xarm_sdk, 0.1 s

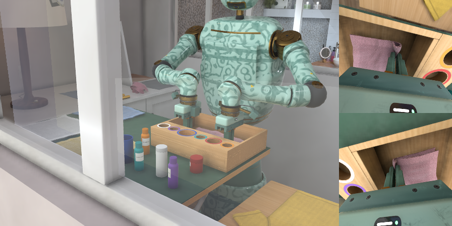R 477 48 37, 0 0 -100, -100 -1 0, 4. L 479 236 35, -1 0 -100, 100 -1 -1, 6. Base. Camera 1484 852 517, -71 -64 -30, -67 74 1
right.set_servo_cartesian([477.4, 48.2, 37.2, 179.8, 0.2, -89.5])
right.set_gripper_position(33)
left.set_servo_cartesian([478.8, 236.4, 34.9, -179.6, 0.2, 89.5])
left.set_gripper_position(43)
base.move(0.0, 0.0, 0.0)

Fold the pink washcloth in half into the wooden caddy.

right.set_servo_cartesian([477.9, 48.4, 36.7, 179.8, 0.1, -89.5])
right.set_gripper_position(111)
left.set_servo_cartesian([479.3, 236.5, 34.4, -179.6, 0.2, 89.5])
left.set_gripper_position(82)
base.move(-0.1, 0.0, 0.0)
